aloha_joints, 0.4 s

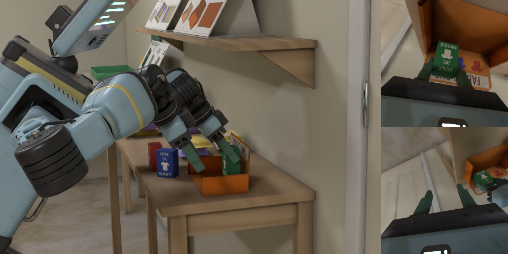R joints -5 89 65 142 90 -79 59, 414 -333 129, 52 16 -84, 4 98 21, 60. L joints 123 -13 -79 79 50 -98 83, 547 -161 85, 57 -3 -82, 5 100 -1, 49. Torso joints 270. Base. Camera 116 -1609 461, 22 96 -20, 97 -23 -3
[2.153, -0.227, -1.380, 1.376, 0.877, -1.705, 1.444, 0.45, -0.084, 1.549, 1.127, 2.482, 1.563, -1.376, 1.030, 0.55, 0.270, 0.000, 0.000, 0.000]

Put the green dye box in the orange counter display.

[2.097, -0.220, -1.419, 1.385, 0.834, -1.672, 1.463, 0.40, -0.085, 1.550, 1.127, 2.481, 1.563, -1.375, 1.030, 0.55, 0.270, 0.000, 0.000, 0.000]
